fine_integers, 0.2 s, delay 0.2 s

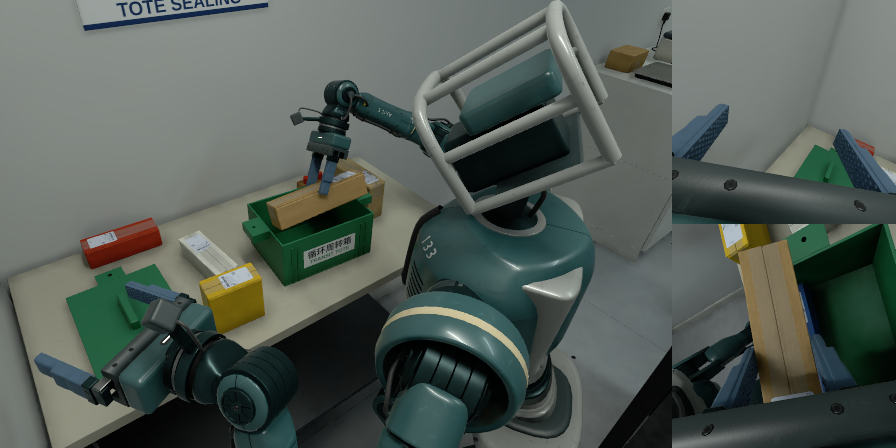R 428 -200 202, 2 54 -84, 77 -55 -34, 54. L 416 386 358, 100 0 -7, 0 -100 -4, 110. Base. Camera 46 595 763, 31 -74 -60, -91 -41 3
42806,-20045,20161,-23662,-11008,-3425,5395,41578,38572,35812,-22743,469,-21213,11000,0,0,0

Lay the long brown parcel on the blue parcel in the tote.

42810,-19336,18074,-23633,-11049,-3338,5111,41587,38581,35798,-22747,466,-21211,11000,-6,0,0
